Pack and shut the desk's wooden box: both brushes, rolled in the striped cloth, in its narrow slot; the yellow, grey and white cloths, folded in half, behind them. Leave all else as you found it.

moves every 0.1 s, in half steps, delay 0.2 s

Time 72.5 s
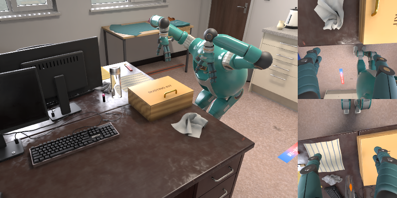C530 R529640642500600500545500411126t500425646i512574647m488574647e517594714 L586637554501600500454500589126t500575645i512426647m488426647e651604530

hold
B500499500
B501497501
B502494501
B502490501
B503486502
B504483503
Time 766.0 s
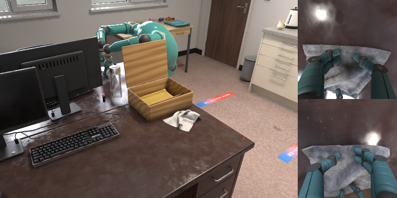C530 R405697710500600500586500550029t500477646i512523647m488523647e399631783 L424698678500600500435500424029t500523646i512478647m488478647e494618665

Rt500505500i500495500m500495500 Lt500495500i500504500m500505500
R500508500t500505500m500496500 Lt500495500i500504500m500505500
Rt500505500i500495500m500496500 Lt500495500i500504500m500505500
Rt500505500i500496500m500496500 Lt500495500i500504500m500505500
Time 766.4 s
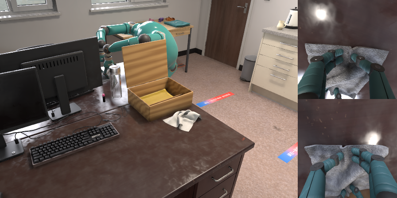C530 R405697710500600500586500550017t500483645i512517646m488517646e399631783 L424698678500600500435500424017t500517645i512483646m488483646e494618665

Rt500505500i500496500m500496500 Lt500495500i500504500m500505500
Rt500504500i500496500m500496500 Lt500495500i500504500m500505500
Rt500504500i500496500m500496500 Lt500496500i500504500m500504500
Rt500504500i500496500m500496500 Lt500496500m500504500
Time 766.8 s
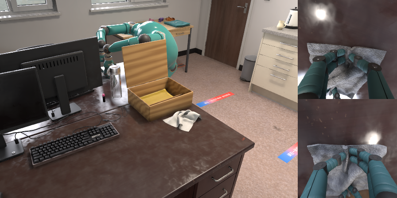C530 R405697710500600500586500550007t500489645i512512646m488513646e399631783 L424698678500600500435500424006t500511645i512488646m488489646e494618665

R500510500t500504501i500496501m500496501 Lt500496500i500504500m500504500
Rt500504501i500496501m500496501 Lt500496500m500504500
R500508500t500504500i500496500m500496500 Lt500496500i500504500m500505500
Rt500501500i500495500m500495500 L500510498t500497500i500504501m500505500
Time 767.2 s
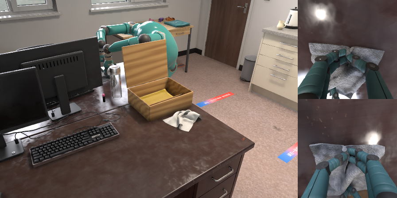C530 R405697710500600500586500550000t500493645i512508646m488508646e399631783 L424698678500600500435500424000t500507645i512491646m488492647e494618665

Ri500494499m500494499 Lt500500499m500501500
Ri500499499m500494499 L502510498t500500499i500506499m500501499
R498510500t500505498i500496498m500496498 L502508498i500506499
R498508500t500512494i500491496m500492496 Lt500492497i500505498m500506498
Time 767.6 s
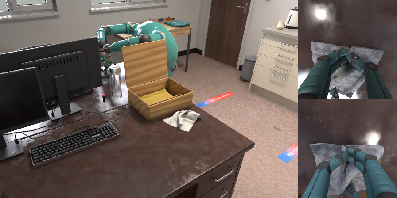C530 R405697710500600500586500550000t500493646i512506647m488506647e399631783 L424698678500600500435500424000t500508646i512495647m488494647e494618665

Rt500518491i500486494m500487494 Lt500485493i500509495m500512495
Rt500520489i500484492m500485492 L500508498t500480490i500514493m500515493
Li500514493
Rm500486493
R500508500i500485493
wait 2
R498504502 L502502498500502498500
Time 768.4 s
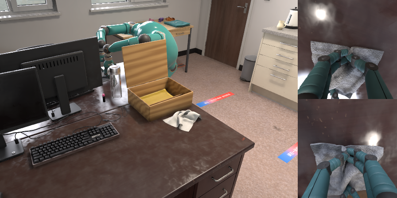C530 R405697710500600500586500550000t500495645i512506647m488505646e399631783 L424698678500600500435500424000t500506645i512495646m488495647e494618665

R498496502500498500500 L502494498500504498500
R498484502500496500500 L502482498500506500500
R498474502500496500500 L503470497500510500500
R499466504502496500500 L504462499500512500500
R499460504502494500500 L504458499500512500500
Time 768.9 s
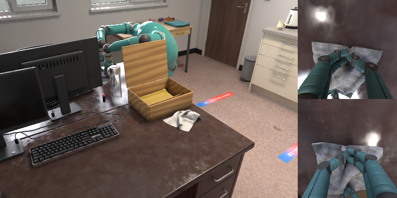C530 R405695710500600500586500552000t500495645i512506647m488505646e398630784 L424696678500600500433500426000t500506645i512495646m488495647e495617665

R498458502 L504456499500512500500
R500458502500498500500 L504456499500510500500
R500458502500498500500 L504456499500508500500
R500458502e503472503 L502454502500508500500
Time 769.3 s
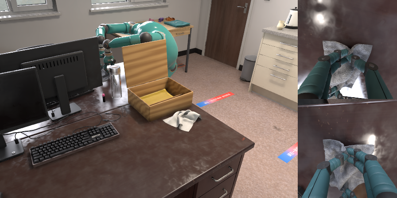C530 R404687711500600500584500555000t500495645i512506647m488505646e398626784 L425687677500600500426500433000t500506645i512495646m488495647e497614665

R500458502 L504456501500506498500
R501456504 L506456501500506498500
R501458504 L504456501500506500500
R502456502 L505456503500506500500
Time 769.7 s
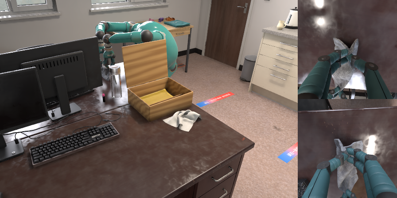C530 R405678711500600500583500555000t500495645i512506647m488505646e399620785 L426677678501600500422500437000t500506645i512495646m488495647e499610666

R503458503 L507456503500506500500
R505458503 L507458503500508500500e507482505
R502462502 L505462503e506478507
R502466502 L505468503500504500500
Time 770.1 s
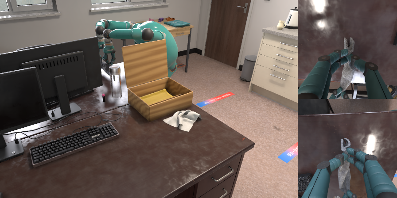C530 R405668712500600500583500555000t500495645i512506647m488505646e400616785 L427667678500600500419500441000t500506645i512495646m488495647e501607666

R502476502 L504476501500504500500
R502484502 L502484502
hold
L500498500
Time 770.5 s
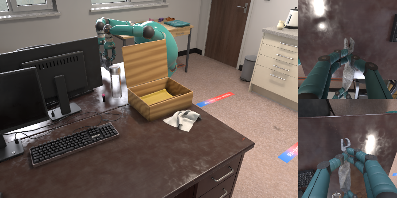C530 R406661712500600500583500555000t500495645i512506647m488505646e401612785 L428660679500600500417500444000t500506645i512495646m488495647e502603667

hold
L500500500500502500500
hold
hold
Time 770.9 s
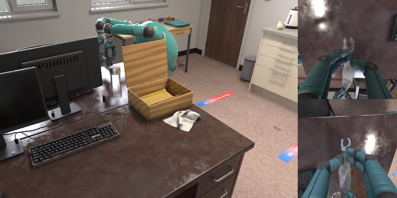C530 R406660713500600500583500555000t500495645i512506647m488505646e401612785 L428659679500600500417500444000t500506645i512495646m488495647e502603668

hold
hold
hold
hold
